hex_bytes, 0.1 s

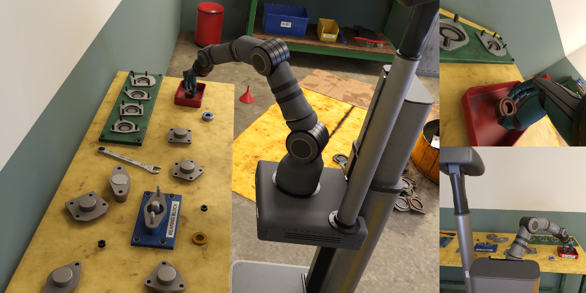R -24 802 1463, 0 100 0, -40 0 92, 35, tips 12 14 104, 20 62 105, 5 62 106. Base. Camera 836, 6 58 81, 99 -11 0

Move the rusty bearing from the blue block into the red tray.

8007FF81F800800800BF8800800800800800800800800800800800800
